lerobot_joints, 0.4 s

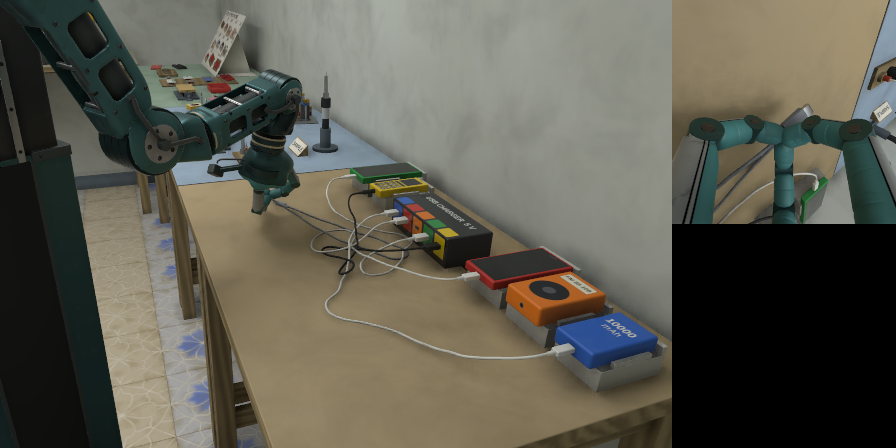R joints -89 19 84 9 -113 -26, 8 454 888, -42 44 -79, -27 78 57, 0, tips 0 -9 137, 5 3 135, -8 5 137. Torso joints 762. Base. Camera 749 -275 1296, -56 72 -41, 78 62 2
{"j1.pos": -89.2, "j2.pos": 19.3, "j3.pos": 83.9, "j4.pos": 9.3, "j5.pos": -112.7, "j6.pos": -25.8, "grip.pos": 0, "thumb_x.pos": 0.0, "thumb_y.pos": -9.2, "thumb_z.pos": 137.4, "index_x.pos": 5.4, "index_y.pos": 3.1, "index_z.pos": 134.9, "middle_x.pos": -8.2, "middle_y.pos": 4.7, "middle_z.pos": 137.2, "t1.pos": 762.0, "forward.pos": 0.0, "left.pos": 0.0, "turn_left.pos": 0.0}

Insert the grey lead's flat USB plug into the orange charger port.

{"j1.pos": -87.7, "j2.pos": 16.4, "j3.pos": 89.6, "j4.pos": 11.4, "j5.pos": -112.9, "j6.pos": -19.5, "grip.pos": 5, "thumb_x.pos": 0.0, "thumb_y.pos": 6.8, "thumb_z.pos": 123.9, "index_x.pos": -12.5, "index_y.pos": -6.9, "index_z.pos": 118.4, "middle_x.pos": 12.7, "middle_y.pos": -7.2, "middle_z.pos": 117.7, "t1.pos": 762.0, "forward.pos": 0.0, "left.pos": 0.0, "turn_left.pos": 0.0}
